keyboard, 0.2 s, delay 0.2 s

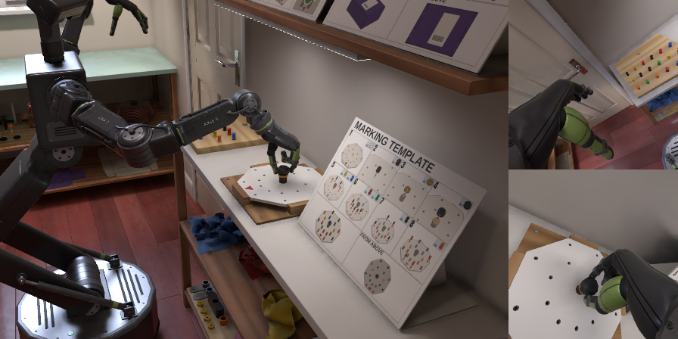R 82 611 1310, -1 100 -1, 100 1 7, 16, tips 11 25 125, 18 68 126, 6 45 70, -10 42 62, -22 41 56. L -446 342 1885, 0 100 0, -92 0 -38, 96, tips 15 12 123, 21 -106 124, 4 -106 125, -13 -107 122, -28 -104 102. Base. Camera 685, 0 42 91, 100 0 0

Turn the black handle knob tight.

R> z7 thumb -1 -4 0 index 1 5 0
